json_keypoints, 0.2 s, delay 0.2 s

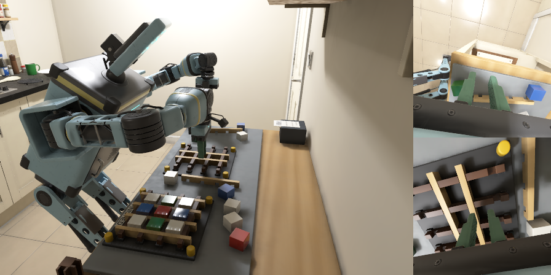R 468 -42 935, 1 1 -100, 0 -100 -1, 21. L 381 436 992, -2 1 -100, 100 0 -2, 24. Base. Camera 691 -970 1406, -20 90 -39, 98 22 0
{"right": {"points": [467.0, -43.2, 1054.8, 467.9, -21.5, 935.0, 467.8, -62.7, 934.6]}, "left": {"points": [383.4, 435.7, 1112.1, 403.3, 436.5, 991.8, 359.2, 436.3, 992.6]}, "base": [0.0, 0.0, 0.000]}

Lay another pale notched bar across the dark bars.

{"right": {"points": [478.0, -133.0, 1054.4, 478.5, -112.0, 934.5, 477.8, -153.1, 934.3]}, "left": {"points": [383.7, 435.8, 1112.2, 403.3, 436.6, 991.7, 359.2, 436.4, 992.6]}, "base": [-0.1, 0.0, 0.000]}
